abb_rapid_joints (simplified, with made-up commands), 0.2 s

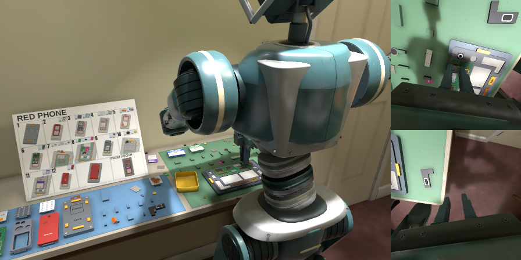R joints 85 79 -122 133 -118 64 37, 270 -307 81, 0 0 -100, 40 -92 0, 27. L joints 56 -1 -90 83 56 -87 -4, 348 -95 38, 0 0 -100, -100 -1 0, 15. Torso joints 472. Base. Camera -518 461 656, 84 -34 -44, -37 -93 0
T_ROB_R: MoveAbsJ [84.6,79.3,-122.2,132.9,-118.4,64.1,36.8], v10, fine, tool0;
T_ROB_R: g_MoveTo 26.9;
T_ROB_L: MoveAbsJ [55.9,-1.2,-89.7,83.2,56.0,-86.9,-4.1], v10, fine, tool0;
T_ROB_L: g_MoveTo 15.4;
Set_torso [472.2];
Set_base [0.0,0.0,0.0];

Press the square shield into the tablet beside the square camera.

T_ROB_L: MoveAbsJ [55.7,-1.9,-89.9,82.2,55.7,-86.4,-4.3], v30, fine, tool0;
T_ROB_L: g_MoveTo 0.0;
Set_base [0.0,-0.2,0.0];
